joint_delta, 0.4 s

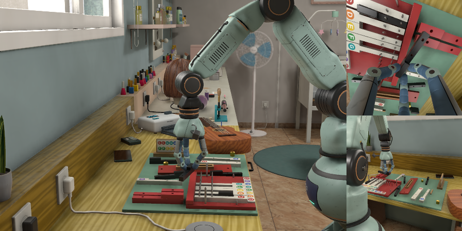R joints -16 22 106 -4 42 32, 437 128 96, 0 0 -100, 97 -24 0, 18, tips 0 -18 147, 14 9 147, -15 8 147. Torso joints 196. Base. Camera 371 1483 521, 8 -98 -20, -100 -8 -1

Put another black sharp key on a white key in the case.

R475450596491458880485t500505498i499497498m502496499
